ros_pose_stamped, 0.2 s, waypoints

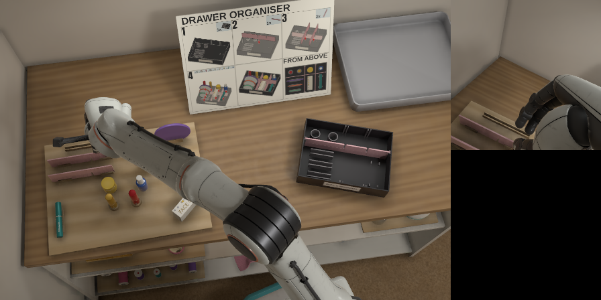R 728 329 140, 0 26 -97, 97 -22 -6, 16, tips 21 48 176, 33 85 177, 9 85 178, -14 57 94, -31 56 85. Base. Camera 55 246 1391, 38 -15 -91, -39 -92 -1
pose: {position: {x: 0.7284, y: 0.3295, z: 0.1399}, orientation: {x: -0.778, y: -0.614, z: -0.078, w: 0.103}}
gripper: {position: 0.0158}
thumb: {thumb_x: 0.0209, thumb_y: 0.0479, thumb_z: 0.1765}
index: {index_x: 0.0334, index_y: 0.0847, index_z: 0.1775}
middle: {middle_x: 0.0089, middle_y: 0.0854, middle_z: 0.1775}
ring: {ring_x: -0.0140, ring_y: 0.0573, ring_z: 0.0939}
little: {little_x: -0.0306, little_y: 0.0555, little_z: 0.0846}
base: {forward: 0.0000, left: 0.0000, turn_left: 0.000}

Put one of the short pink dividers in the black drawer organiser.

pose: {position: {x: 0.7500, y: 0.3852, z: 0.1343}, orientation: {x: -0.775, y: -0.620, z: -0.089, w: 0.090}}
thumb: {thumb_x: 0.0211, thumb_y: 0.0479, thumb_z: 0.1765}
middle: {middle_x: 0.0092, middle_y: 0.0856, middle_z: 0.1773}
ring: {ring_x: -0.0141, ring_y: 0.0574, ring_z: 0.0936}
little: {little_x: -0.0300, little_y: 0.0556, little_z: 0.0843}
base: {forward: 0.0005, left: -0.0009, turn_left: 0.000}
